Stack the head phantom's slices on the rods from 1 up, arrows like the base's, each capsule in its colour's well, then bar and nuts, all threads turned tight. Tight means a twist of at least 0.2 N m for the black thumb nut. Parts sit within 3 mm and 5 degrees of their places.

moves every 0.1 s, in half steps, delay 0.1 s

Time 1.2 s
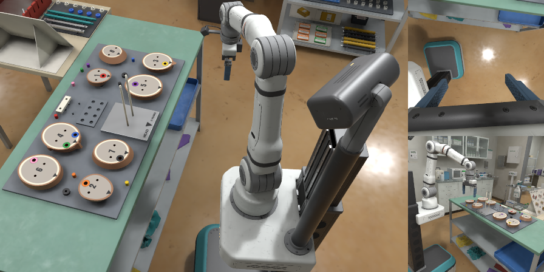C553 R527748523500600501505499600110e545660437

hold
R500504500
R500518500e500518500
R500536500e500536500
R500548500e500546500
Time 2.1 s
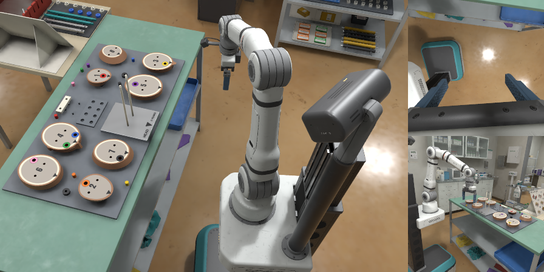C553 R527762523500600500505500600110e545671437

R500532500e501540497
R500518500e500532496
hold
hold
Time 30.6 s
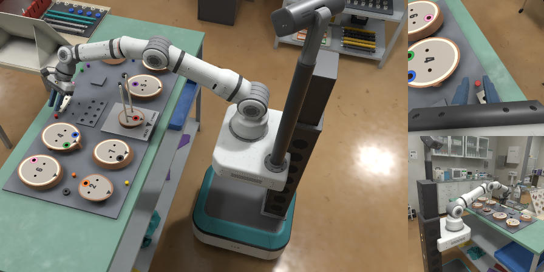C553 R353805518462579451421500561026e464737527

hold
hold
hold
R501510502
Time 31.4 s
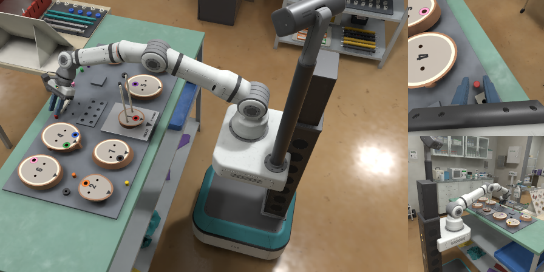C553 R352811518463579451420499560026e462741528

R503522501
R500510500
R500504500
hold
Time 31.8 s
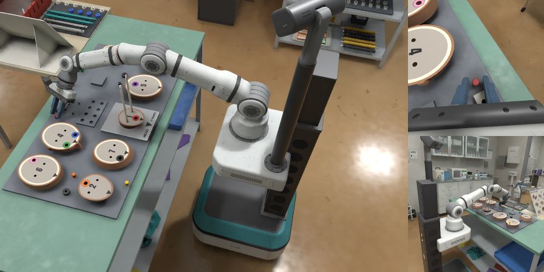C553 R352815518463579451420499560026e461743528

R502498499500500500484
R500498500
hold
hold
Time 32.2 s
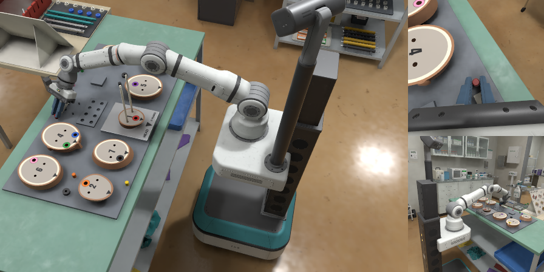C553 R352815518463579451420499560013e461743528

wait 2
R500486500
R499468498
R501450491500502500500
R503442480500504500500
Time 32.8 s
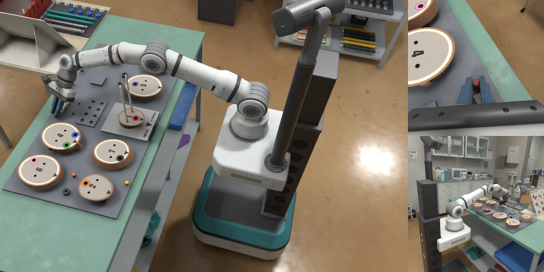C553 R352812518463579451420499560013e461742528

R508452452500510500500
R513466427500514500500
R523474408500520500500
R533470405500524500500
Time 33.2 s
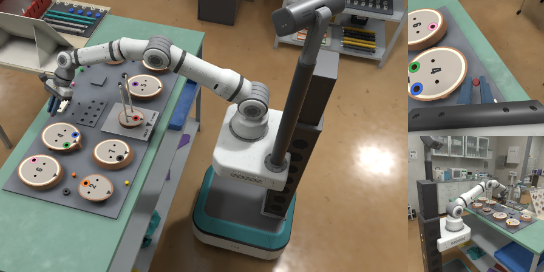C553 R353802508459578453424499565013e465731522

R546462411500526500500
R553456418500528500500
R562450430499528498500
R572446441501528497500
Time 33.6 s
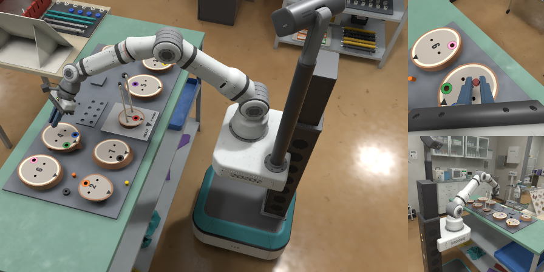C553 R362795489451578462438499579013e476713510

R580442457500530500500
R587440470500530500500
R590440484500530500500
R592442496499532498500
